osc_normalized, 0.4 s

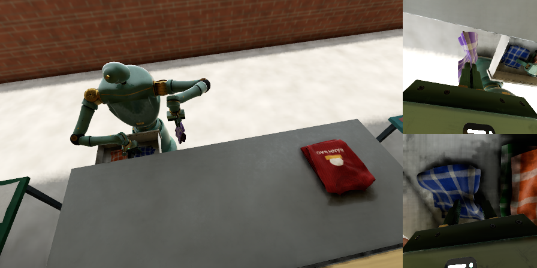R 388 -34 684, 0 30 -95, 1 -95 -30, 43. L 420 318 970, 0 0 -100, -1 -100 0, 3. Base. Camera 1302 377 1955, -62 7 -78, 16 99 -4

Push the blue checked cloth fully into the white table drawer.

[-0.003, 0.026, -0.019, -0.106, 0.004, 0.000, 0.39, 0.000, 0.000, 0.000, 0.000, 0.000, 0.000, 0.99, 0.000, 0.000, 0.000]
